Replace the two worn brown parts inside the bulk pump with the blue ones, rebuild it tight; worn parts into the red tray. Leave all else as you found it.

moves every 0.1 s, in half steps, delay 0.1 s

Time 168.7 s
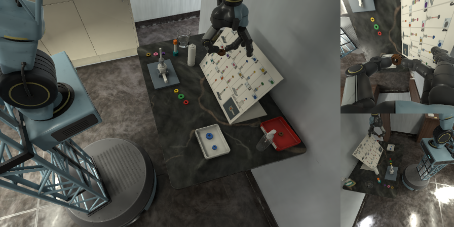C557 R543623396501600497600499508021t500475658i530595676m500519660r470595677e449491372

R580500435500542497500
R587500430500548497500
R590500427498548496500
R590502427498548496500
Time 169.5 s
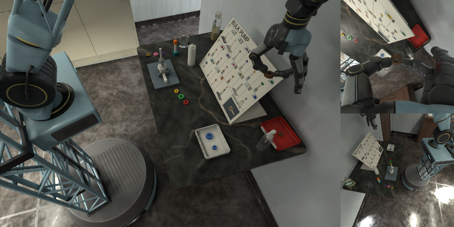C557 R581625364502600495580496440021t500475658i530595676m500519660r470595677e474508370

R575528441498540496500
R562528450501532496500
R544524464501524496500
R531528474498516496500
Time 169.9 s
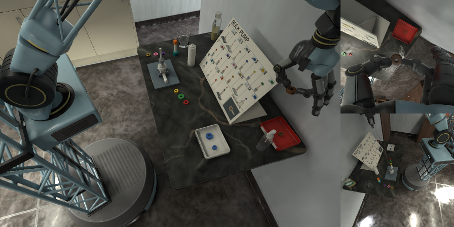C557 R595631353502600495562495422021t500475658i530595676m500519660r470595677e486520368

R528554480498514496500
R530584478500516497500
R527600478501514498500
R519596485501510498500
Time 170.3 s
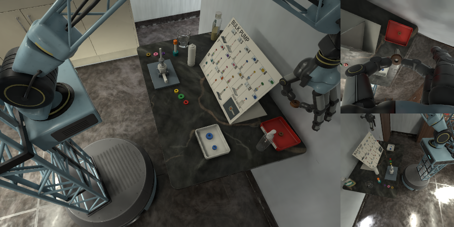C557 R601648348502600494553494415021t500475658i530595676m500519660r470595677e494531367

R511570491500506497500
R505546497
R500520500
hold
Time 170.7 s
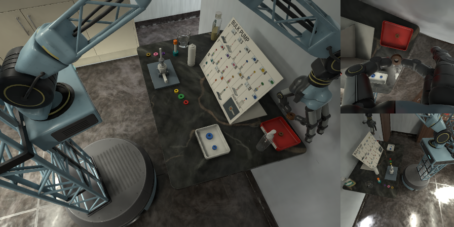C557 R603659347503600494550494414021t500475658i530595676m500519660r470595677e498537367

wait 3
R500500500
hold
hold
R500516500
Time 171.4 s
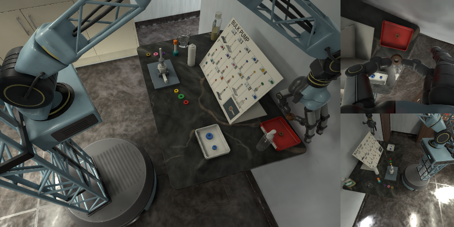C557 R603659347503600494550493414021t500475658i530595676m500519660r470595677e498537367

R501536498
R503568497501500498500
R504592498
R504610498
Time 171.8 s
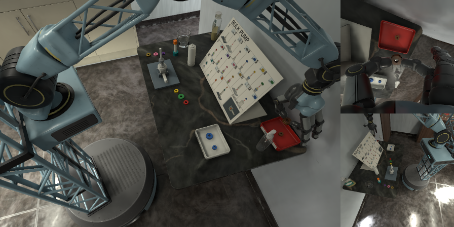C557 R603672346503600495550494414021t500475658i530595676m500519660r470595677e502544366

R505612497500500497500
R501602496
R500584497
R500556500
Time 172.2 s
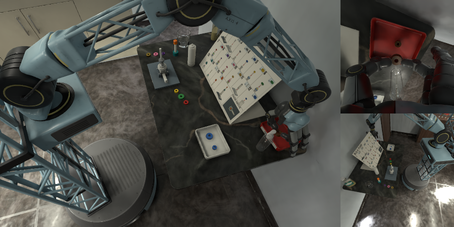C557 R604695346504600495550493414021t500475658i530595676m500519660r470595677e508557366

R500530500t500503499m500495497
R500512500t500501500m500498499
Rt500499500m500501500
R500500500
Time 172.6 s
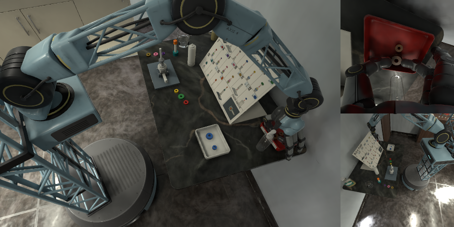C557 R604699346504600495550493414021t500475658i530595676m500519660r470595677e509560366

Rt500499500m500502500
Rt500497500i500511494m500505500r500511494
Ri500520489m500505500r500517491
Rt500499500i500520488r500517490
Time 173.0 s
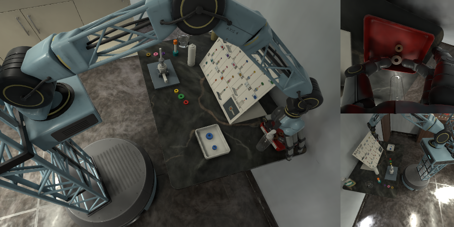C557 R604699346505600495550493414027t500473658i530604672m500523660r470603672e509560366

Ri500515490r500516489
Ri500512491r500512491
Rr500511491
Ri500506495r500507494
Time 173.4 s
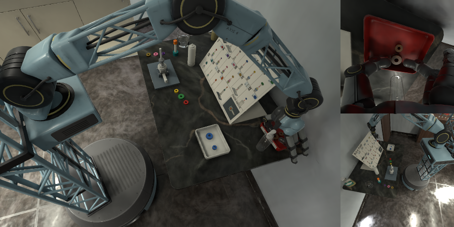C557 R604699346505600495550493414029t500473658i530621660m500525660r470620661e509560366

hold
Ri500502498
hold
R500496500
R500476500
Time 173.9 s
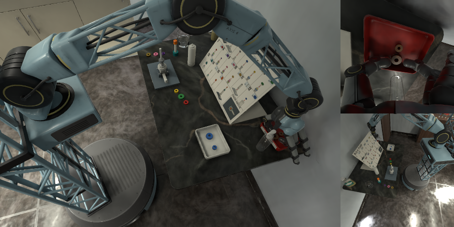C557 R604699346505600495550493414029t500473658i530624657m500525660r470624657e509560366

R500450500
R497420500502500501500
R496400502505500504500
R496388502506500505500
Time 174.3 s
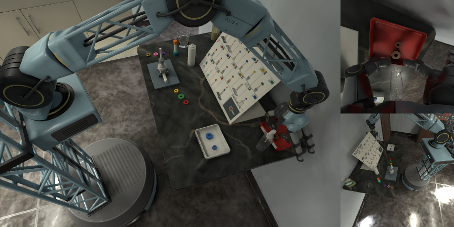C557 R604686346504600496550494414029t500473658i530624657m500525660r470624657e505550365

R493386502505500507500
R482396503505498507500
R463410503505492507500
R433436500505486507500
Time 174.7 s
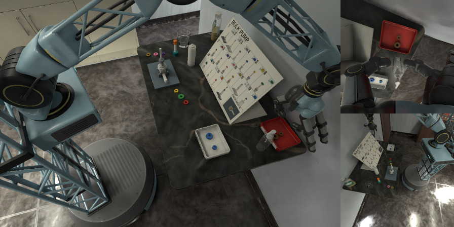C557 R601662347501600499551499414029t500473658i530624657m500525660r470624657e498536363

R405458500505482507500
R392468499503480508500
R394472500503478508500
R409480501505482507500
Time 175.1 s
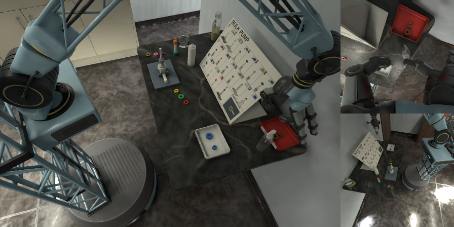C557 R580653347497600502563503422029t500473658i530625657m500525660r470624657e485518361

R426486500503486505500
R442492500503488505500
R449498501503490505500
R453502499502492504500
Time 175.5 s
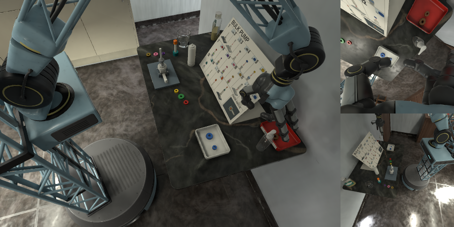C557 R565650348494600504571507430029t500473658i530625657m500525660r470624657e477510359

R456502499502492504500
R446508501502488504500
R439514500503488503500
R445516500503490503500e482484484
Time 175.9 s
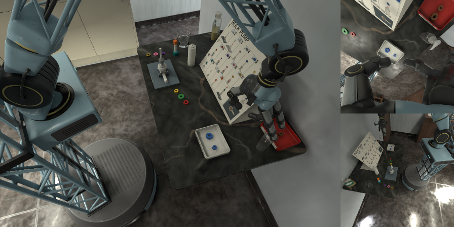C557 R553652348491599505576510436029t500473658i530625657m500525660r470624657e473505358

R457518500503492503500e489490485
R463524500502492504500e495496490
R463528500500492503500
R470540501502494501500
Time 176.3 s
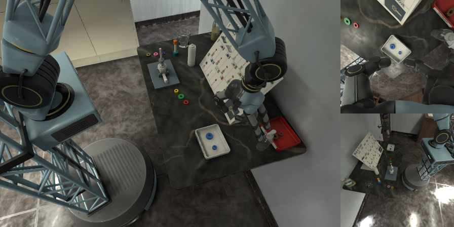C557 R544656348490599506580512441029t500473658i530625657m500525660r470624657e471504355

R476556500502496501500
R477582499502496501500
R477598499502496501500
R477604499502496501500
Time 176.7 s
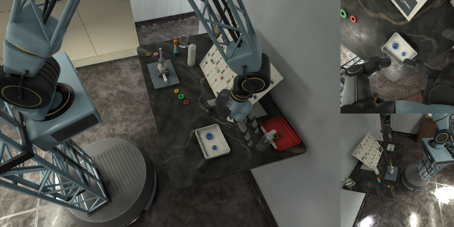C557 R538671348488599507582514444029t500473658i530625657m500525660r470624657e479511354

R479598500
R487572499501498498500
R496544499
R498520499
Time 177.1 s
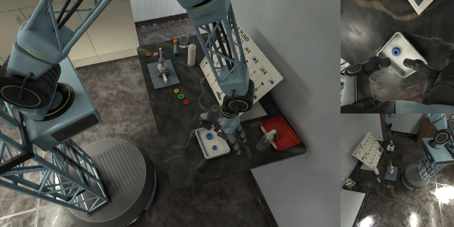C557 R534689348487599508583515446029t500473658i530625657m500525660r470624657e487520352

hold
hold
hold
hold
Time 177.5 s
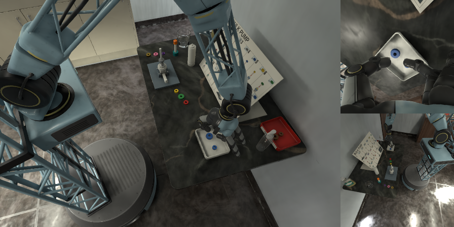C557 R534691348488599508583514446029t500473658i530625657m500525660r470624657e488520351

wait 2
R495506506500502500500
R490514512500504500500
R492526509
R496536505
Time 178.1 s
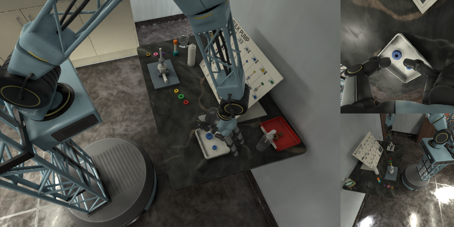C557 R533694350488599508582514445029t500473658i530625657m500525660r470624657e489522352

R499532502
R500518500
R500508500
Ri500499501
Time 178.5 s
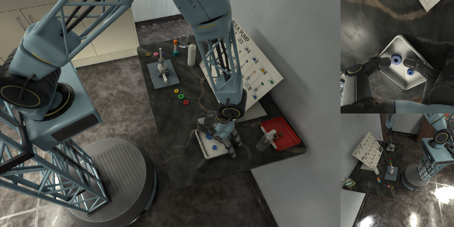C557 R533699350488599508582514445029t500473658i530625657m500525660r470625657e492525352

hold
Rt500502500i500500501m500498500
Rt500505500m500495500
Rm500495500
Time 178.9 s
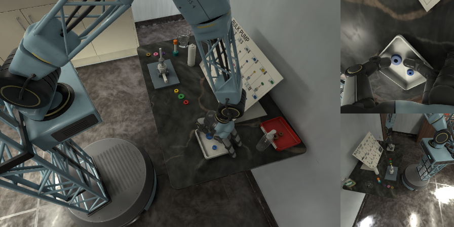C557 R533699350489599508582514445026t500474658i530625657m500523660r470625657e491525352

Rt500504500m500495500
Rt500503500m500495500
Rt500503500m500495500
Rt500503500m500495500
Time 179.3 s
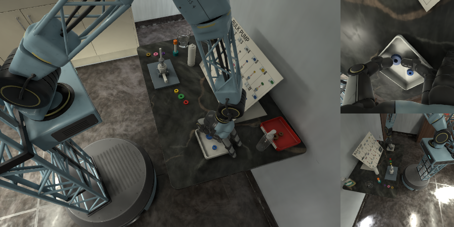C557 R533699350489599508582514445016t500478658i530624658m500517660r470625657e491525352

Rt500504500m500495500
Rt500504500m500495500
Rt500504500m500495500
Rt500505500m500495500
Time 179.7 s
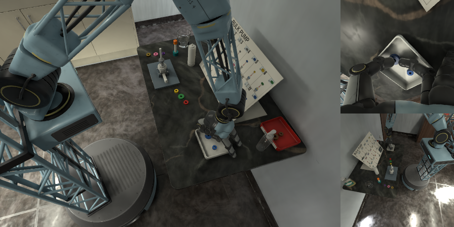C557 R533699350489599508582514445006t500482659i530624658m500512660r470625657e491525352

Rt500505499m500495500
Rt500500499m500499499
Rt500501498i500499501m500496497r500497502
Rt500503498i500494505m500493496r500493506
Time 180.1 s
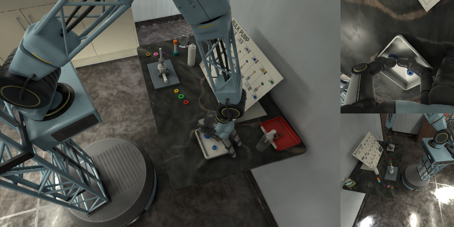C557 R533699350489599508582514445000t500485657i530624658m500508659r470624657e491525352

Rt500504498i500490508m500494497r500493506
Rr500492506
R496502502500500503500r500492506
Ri500492506r500492506
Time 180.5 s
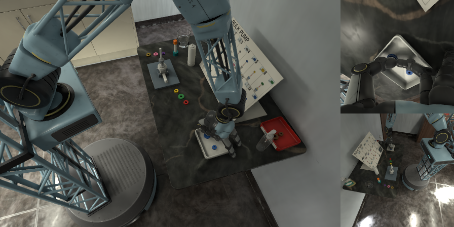C557 R533698350490599507582513445000t500486657i530620661m500506658r470620661e491525353

Rr500492506
Ri500492506
R500500500500500500500t500501500i500492506m500499500r500492506
hold
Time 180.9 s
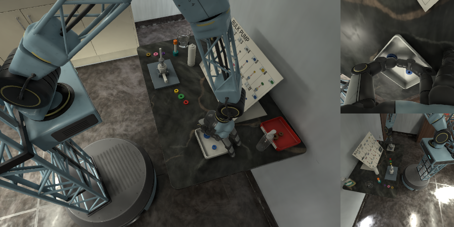C557 R533698349491599506582511444000t500486657i530617664m500506658r470616664e491524353

Ri500493505r500493505
Ri500496503m500499500r500494504
Ri500497502r500495503
Rt500498500i500499500m500503500r500498502
Rt500491502i500503497m500512501r500503498
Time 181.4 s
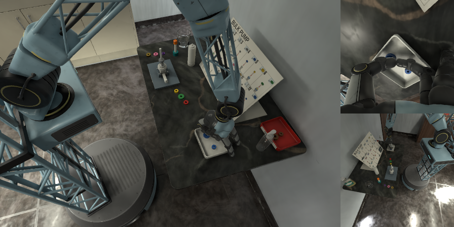C557 R534698349491599506582511444000t500486658i530614665m500506659r470613666e491524353

Rt500486502i500509493m500519501r500505496
Rt500486502i500506496m500518501r500509493
Rt500491500i500507494m500511500r500507494
Rr500508494
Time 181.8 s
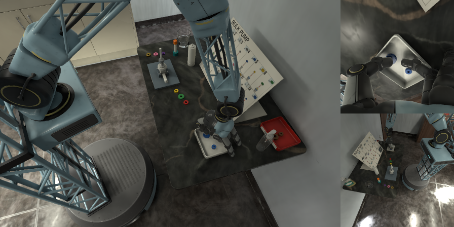C557 R533698350490599506582512444027t500474659i530622659m500524660r470620661e491524353

Rt500498499
Rt500499499i500505496r500502498
hold
Ri500504496
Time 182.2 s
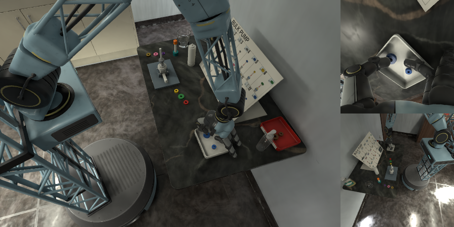C557 R533698350490599507582512444032t500471658i530623659m500526660r470625657e491525353

Ri500501499
hold
hold
R499486502502500504500
R497468503m500501500
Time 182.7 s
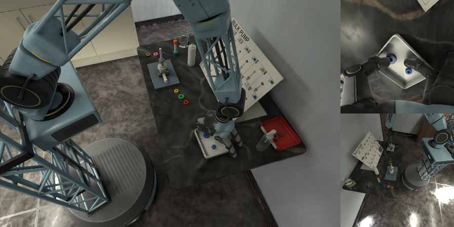C557 R533698350489599507582513444033t500471658i530625657m500527660r470624657e491524353

R497448500
R497438500t500501500m500499500
R500460500500496500500t500502500i500498502m500497499r500499502
R502492501500494500500t500501500i500499500m500499500r500501500
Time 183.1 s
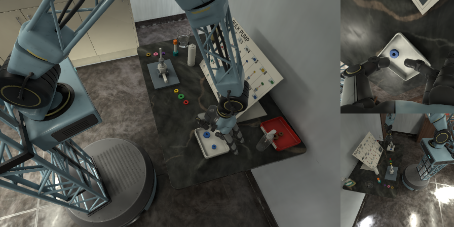C557 R533687350489599507582514445033t500471658i530625657m500527660r470624657e485517354

R502518501502494501500t500501500i500499501m500498500r500499501
R501528498i500500499m500500501r500499500
R500520497500500500500i500504496r500500499
Ri500504496r500505496
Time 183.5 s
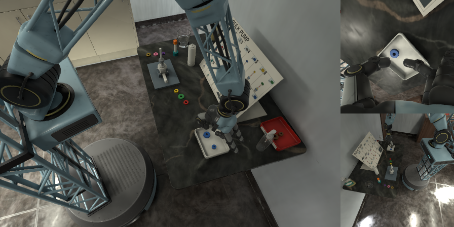C557 R533691350488599508584514448030t500472658i530621660m500525660r470620661e487520353

R499500502i500503497r500505496
Ri500503497
hold
Ri500503497
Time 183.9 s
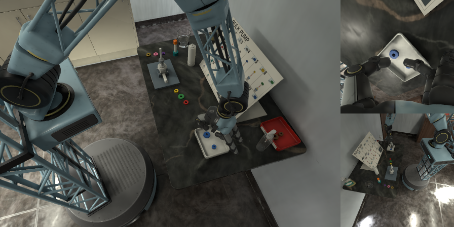C557 R533691350488599507584514447030t500472658i530621661m500525660r470625657e487520353

hold
Ri500503497
Ri500503497
Ri500503497
R499500502500498500500i500503497
R493502505500486500500i500506494
R488506508500476500500
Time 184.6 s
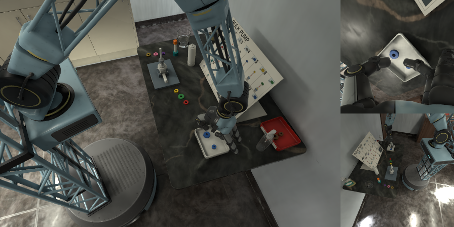C557 R532691350488599507586514451030t500472658i530618663m500525660r470625657e487520353

R488522508500476500500
R490536505500482500500
R495536503500490500500
R497526500
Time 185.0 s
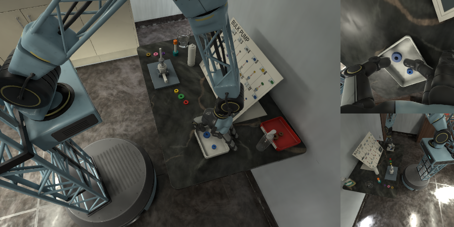C557 R530697352487599505592514464030t500472658i530619662m500525660r470625657e490524353

R500514500
R500508500i500506495
Ri500506494
Rt500503500i500505495m500496499
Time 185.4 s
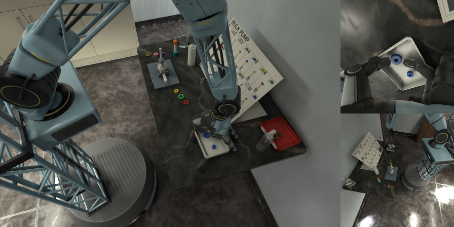C557 R530699352489599505593512464030t500472658i530622660m500525660r470625657e491524353

Rt500505500i500503497m500495499
Rm500495500
Rt500504500m500495500
Rt500503500m500495500
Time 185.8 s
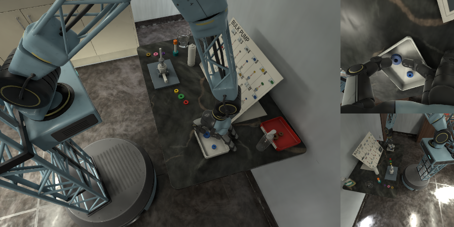C557 R530699352488599505592513464021t500476658i530622660m500520660r470625657e491524353

Rt500503500m500495500
Rt500503500m500495500
Rt500504500m500495500
Rt500504500m500495500
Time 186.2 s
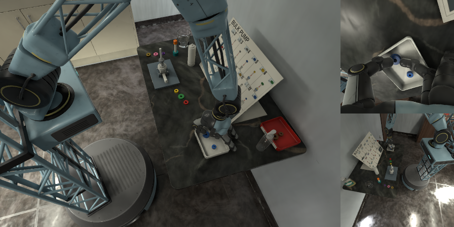C557 R530699352488599505592513464012t500479658i530622660m500514660r470625657e491524353

Rt500504500m500495500
Rt500504500m500495500
Rt500504500m500500499
Rt500505500m500501500
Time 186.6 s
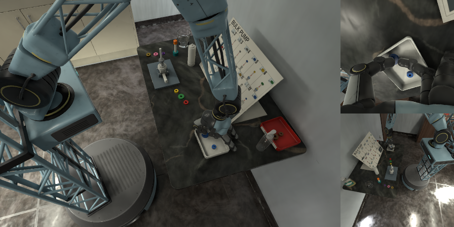C557 R530699352488599505592513464005t500483658i530622660m500511661r470625657e491524353

Rt500501499m500497498
Rt500501498i500500499m500493497r500497502
Rt500501498i500495504m500492497r500493506
Rt500502498i500492507m500494497r500493506
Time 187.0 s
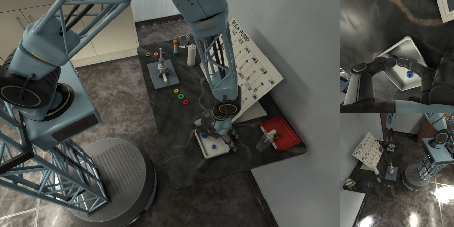C557 R530699352489599505592512464000t500485657i530621661m500507658r470623658e491524353

Rt500502499i500491507m500496499r500492506
Rt500502499i500490507r500492506
Rm500497499r500492506
Rt500503500i500492506m500497499r500492506
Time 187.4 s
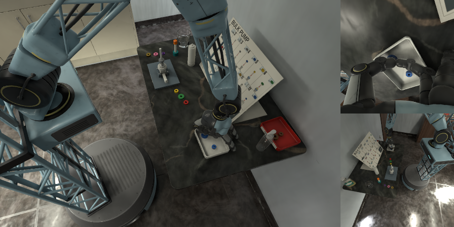C557 R531698351489599505593512464000t500486657i530618663m500506658r470619662e490524353

R500500500500500500500t500503499i500492506
Rm500496498r500492506
Rt500503499i500492506m500496498r500492505
Ri500492505r500492505
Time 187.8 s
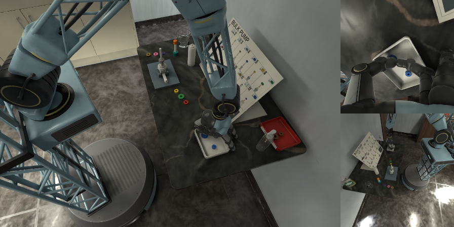C557 R531698351491600504593510464000t500486657i530614666m500506659r470614665e490523353

Ri500492505r500492505
Rt500501499m500497499r500492505
R496496502502500507500t500500499m500499500r500492505
R496488502502500513500i500496502r500494504
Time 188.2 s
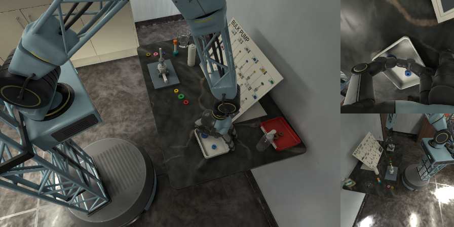C557 R531697351491599504593510464000t500486657i530611668m500506659r470610668e490523353

R484474500502488507500t500498500i500499500m500502500r500497502
R470460498501472496500t500493501i500506496m500511501r500507495
R457456495499460489500t500488501i500514490m500518501r500514490
R450464496497452485500t500488501i500514490m500517501r500514490
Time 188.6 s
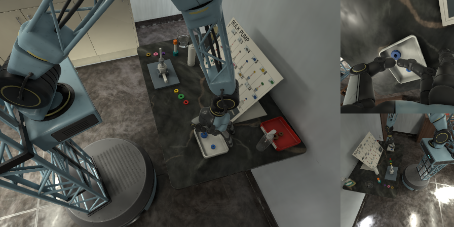C557 R525690351492600503598508482011t500480658i530615665m500514660r470614665e483515352

R462478498498454487500i500510492r500510492
R479488497497458495500t500496500r500506495
R491496498498452499500t500499500i500502498
R496500499500440500500
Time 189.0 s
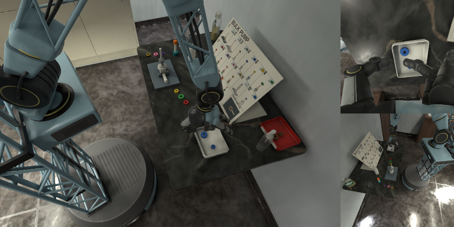C557 R520687351498600500598502518029t500473658i530624658m500525660r470624657e478510350

R495498496499432502500
R497500500499432502500
R499502502502426501500
R501502498502416504500
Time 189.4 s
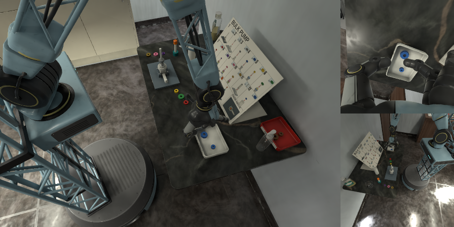C557 R519687351498600499574502567029t500473658i530624657m500525660r470625657e478510345

R507504498502412504500
R511506502503410505500
R511508502508410507500
R511508502508410507500
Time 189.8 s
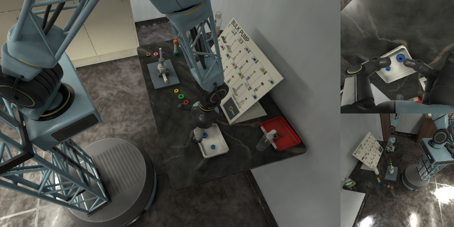C557 R521688351495600500514501599029t500473658i530625657m500525660r470625657e480513333

R511508502509410505500
R513508503510410506500
R513510501513410506500
R511510502513410506500
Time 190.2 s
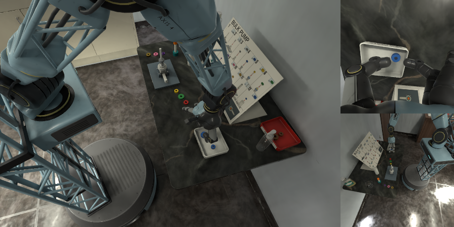C557 R524690352490599502447493584029t500473658i530625657m500525660r470625657e482521317

R510508504513414503500
R510508504514420502500
R508506499513438503500
R506504500509460502500
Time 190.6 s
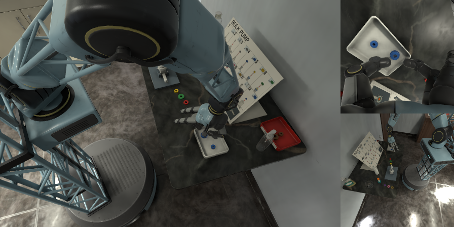C557 R526691352486599504409485539029t500473658i530625657m500525660r470625657e484530304

R503502503504478501500
hold
hold
hold
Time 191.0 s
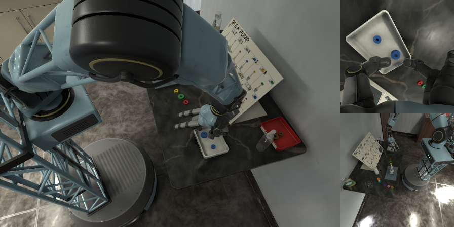C557 R527691352485599505406484530029t500473658i530625657m500525660r470625657e484532302

hold
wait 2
R497506500500512500500
R497514500500522503500
R498528499500518503500
